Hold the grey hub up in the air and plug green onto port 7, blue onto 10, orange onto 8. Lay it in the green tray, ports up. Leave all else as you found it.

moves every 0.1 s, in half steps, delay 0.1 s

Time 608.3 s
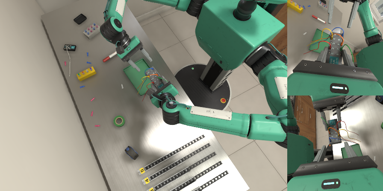C568 R494683363561570462422543455062e472666475 L510691345479549584577456545049e610642279

R462486596e510514569 L458502532496506498500
R462494598e514514571 L437506542492508496500
R462494600e516514567 L427506550490512495500
R466492598e518514563 L425506554490514497500
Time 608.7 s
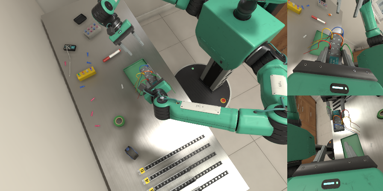C568 R484680383561570461422543455062e475668491 L501692350483552584578456543049e599641284

R466492598e520514561 L423506554490514497500
R466490594e521512555 L423506554488514495500
R469490586 L425508554488512497500
R476492571 L431516554492510498500e411534585
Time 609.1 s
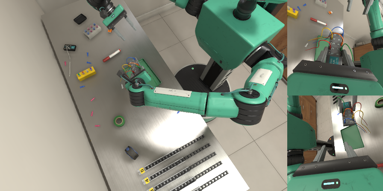C568 R476679405561569461422543455062e480671506 L484693362495559580581456538049e577643300

R483494551 L441526555494508498500
R492496528 L475548551
L512570541
L541578526500500502500e503518480
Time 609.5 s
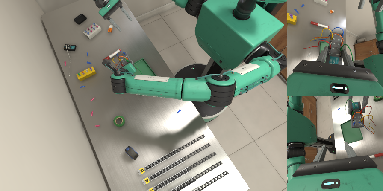C568 R471678417561569461422543455062e483673512 L472700374501564577583456535049e562649314

L549578519e507516476
L545580517e503524478
L539584516e497532482
L527570510e495532488
